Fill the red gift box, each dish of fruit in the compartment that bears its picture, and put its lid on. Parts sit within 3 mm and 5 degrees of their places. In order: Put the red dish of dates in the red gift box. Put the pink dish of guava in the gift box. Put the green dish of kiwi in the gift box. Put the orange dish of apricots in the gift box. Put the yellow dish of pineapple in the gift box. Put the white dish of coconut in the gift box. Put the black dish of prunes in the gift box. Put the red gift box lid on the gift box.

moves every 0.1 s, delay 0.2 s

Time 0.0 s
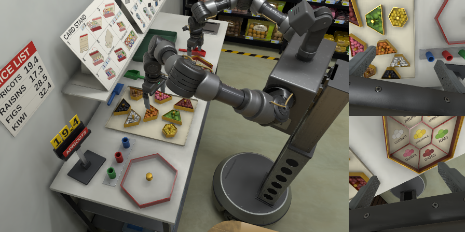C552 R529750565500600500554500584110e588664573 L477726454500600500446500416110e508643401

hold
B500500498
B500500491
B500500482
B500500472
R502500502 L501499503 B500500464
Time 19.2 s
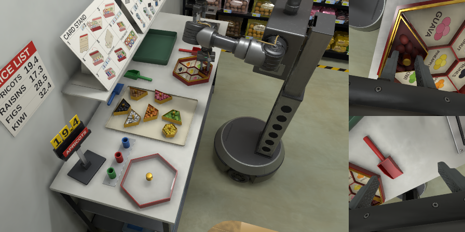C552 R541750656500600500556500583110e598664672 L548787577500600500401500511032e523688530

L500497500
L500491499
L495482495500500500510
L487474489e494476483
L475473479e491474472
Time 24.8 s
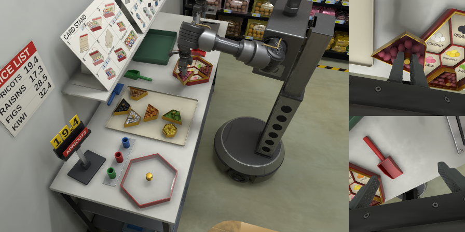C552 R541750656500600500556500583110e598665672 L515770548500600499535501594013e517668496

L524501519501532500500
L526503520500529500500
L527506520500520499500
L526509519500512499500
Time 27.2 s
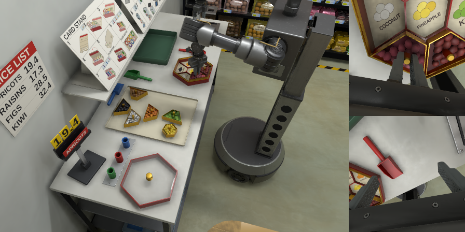C552 R541750656500600500556500583110e598665672 L534785563500600499587500549013e519677518

hold
hold
L500501500500500500519
hold
hold
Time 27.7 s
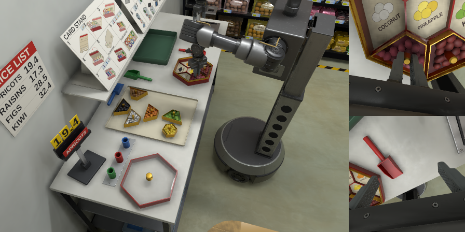C552 R541750656500600500556500583110e598665672 L534787563500600500587500549013e519679518

hold
hold
hold
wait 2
L501496500
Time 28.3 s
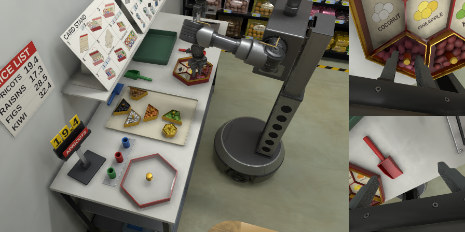C552 R541750656500600500556500583110e598665672 L534787563500600500587500549032e519679518

L501490500
L498483495500500501510
L493475485
L487475470500500500500
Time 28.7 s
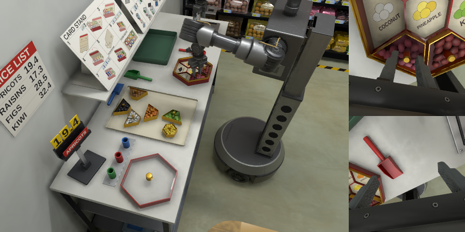C552 R541750656500600500556500583110e598665672 L534785563500600500587500549032e519678518

L480480456500502499500
L476489446500503499500e491497438
L474495442500503500500e493504434
L474499441500504500500e496513431
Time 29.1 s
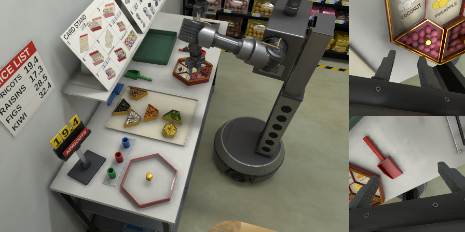C552 R541750656500600500556500583110e598665672 L528776550500600500588500548042e517670505

L474500442499504500500
L475501442499504500500e506512436
L474500443500504500500e510513439
L475500442500504500500e514509443
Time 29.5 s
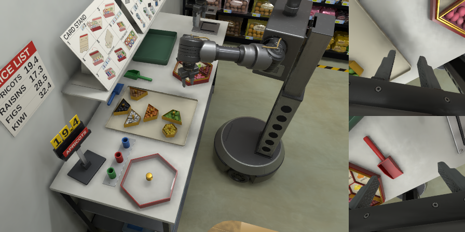C552 R541750656500600500556500583110e598665672 L517775526500600500590500543042e516673478

L474500442500504500500e517505448
L475502444500504500500e518512452
L476504448499503500500e517513458
L480509455499502500500
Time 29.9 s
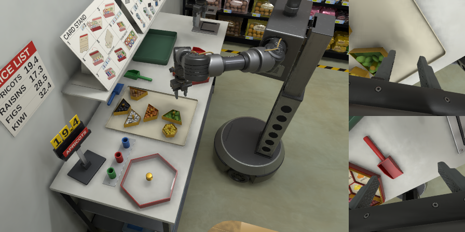C552 R541750656500600500556500583110e598665672 L506776502500600500593500538042e521677454

L484515464
L489520476
L495522489e501517495
L498519497e499518499
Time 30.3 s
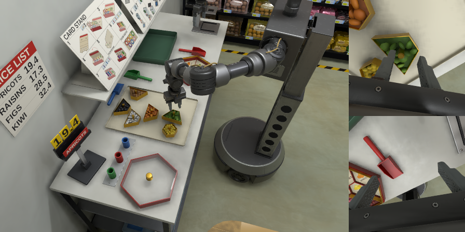C552 R541750656500600500556500583110e598665672 L499780485501600500593499535042e527682440

L500514500e499512499
L500507500
hold
hold
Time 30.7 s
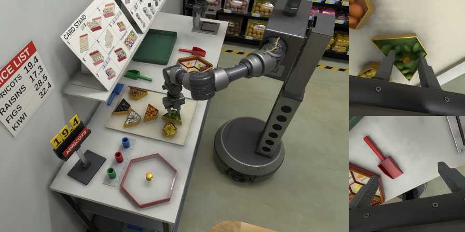C552 R541750656500600500556500583110e598665672 L498787483500600500593500535042e527688439

L500500501
hold
L500500500500500500460
L501500500500500500460
L501500500500500500461
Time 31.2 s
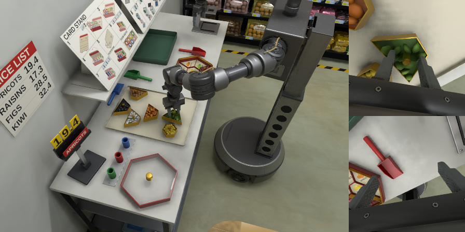C552 R541750656500600500556500583110e598665672 L498788483500600500593500536042e527689439

hold
hold
hold
L500498500
